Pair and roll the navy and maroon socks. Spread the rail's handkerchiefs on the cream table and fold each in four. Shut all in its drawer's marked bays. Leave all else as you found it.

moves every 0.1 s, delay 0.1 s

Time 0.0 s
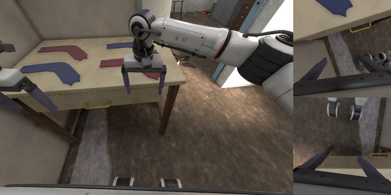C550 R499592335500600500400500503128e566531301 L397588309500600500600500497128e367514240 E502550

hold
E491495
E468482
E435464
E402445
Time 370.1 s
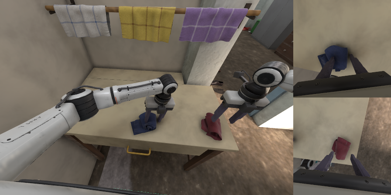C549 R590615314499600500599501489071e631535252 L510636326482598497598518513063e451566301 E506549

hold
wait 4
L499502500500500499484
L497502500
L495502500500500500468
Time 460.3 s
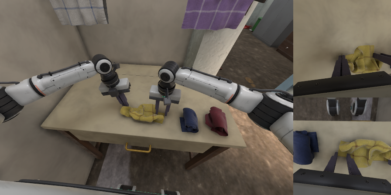C549 R521625331500600501403500524036e584558289 L474621340521598500598479499002e401557294 E506549

hold
R501504500
R501504500500501499490
hold
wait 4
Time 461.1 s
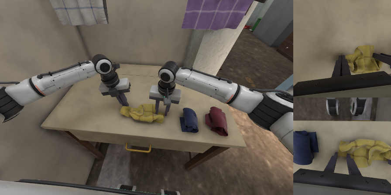C549 R521625331500600501403500525036e584558289 L474621340521598500598479499002e401557294 E506549

hold
R502505499499500499500
R502505499499500499490
R502505499499500499490
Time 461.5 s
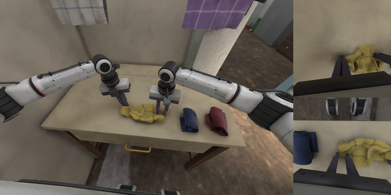C549 R521625331499600501403499524026e584558289 L474621340521598500598479499002e401557294 E506549

R503505499500500498492
hold
hold
hold
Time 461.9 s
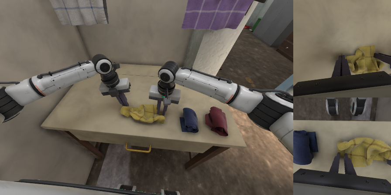C549 R521625331499600501403499524017e584558289 L474621340521598500598479499002e401557294 E506549

R503505499
hold
R503505499499500499495
hold
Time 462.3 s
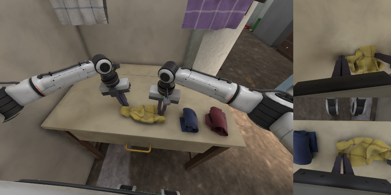C549 R521625331499600501403499524008e584558289 L474621340521598500598479499002e401557294 E506549

hold
hold
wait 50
R503501500500501500500
R502497502500501501500
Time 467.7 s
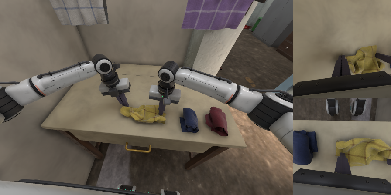C549 R521625331499600501403499524000e584558289 L474621340521598500598479499002e401557294 E506549

R500496504500501503500
R497496506501500506500
R495498510502499508500e507499498
R493500514502499509500
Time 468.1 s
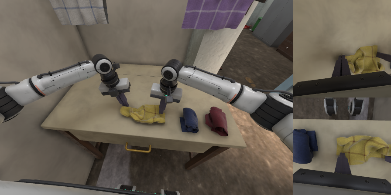C549 R521623333494600502403494525000e586559288 L474621340521598500598479499002e401557294 E506549

R493501515502499510500
R493502511502498510500
R496503506
R498504503501500502500
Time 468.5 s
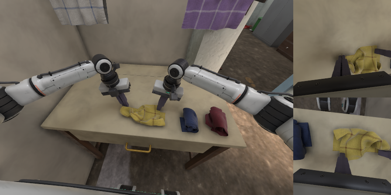C549 R518624338479598504405479522000e588560286 L474621340521598500598479499002e401557294 E506549

R499506501
R499507500
R497507500
R493508500
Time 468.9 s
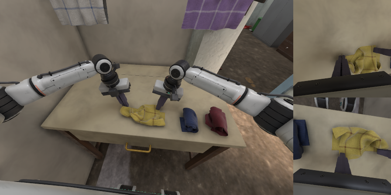C549 R517625340477597505405477522000e588561286 L474621340521598500598479499002e401557294 E506549

R487508501
R483508501
R482508501
R484508501
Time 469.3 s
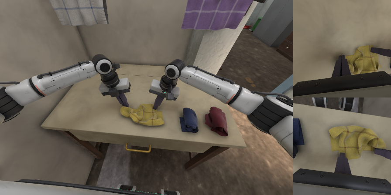C549 R512625341478597505405477522000e584561288 L474621340521598500598479499002e401557294 E506549

R490505500
R497501499500500499508
R502496498499500498500
R506492496499500496522
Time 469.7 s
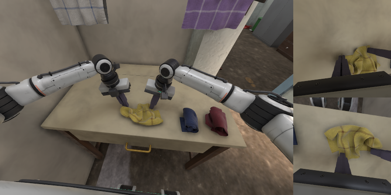C549 R508624341478598505405478522000e580561289 L474621340521598500598479499002e401557294 E506549

R512492495499501493500
R517496493498502491525
R519498492497502491500
R520498491498501491511
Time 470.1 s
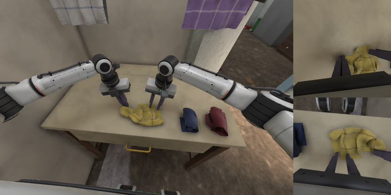C549 R513622338488599503404487524035e580558290 L474621340521598500598479499002e401557294 E506549

R520498490498501491500e505492501
R519499491498501493500e505493501
R512500495499501496500
hold
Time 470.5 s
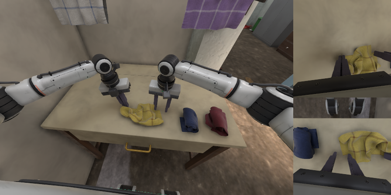C549 R522621335500600500403500526046e582555290 L474621340521598500598479499002e401557294 E506549

hold
hold
hold
R500499500499496500500
R501499500499492500500
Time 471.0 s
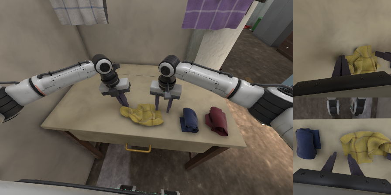C549 R523621334501600500403501526046e583555290 L474621340521598500598479499002e401557294 E506549

R501499500500490500500
R502499500500490500500
R502498500500489500500
R502498500500488500497
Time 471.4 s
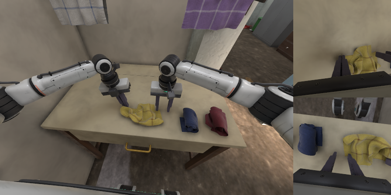C549 R523621334501600499401501512046e583554290 L474621340521598500598479499002e401557294 E506549

R502499500500487500500
R502499500500487501500
R501499500500486501500
R501498501500485500500
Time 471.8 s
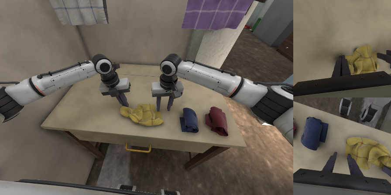C549 R524620334501600500400501493043e584554290 L474621340521598500598479499002e401557294 E506549

R501499500500485500500
R501499500500485500500
R502499500500484500500
R501499500500483500500
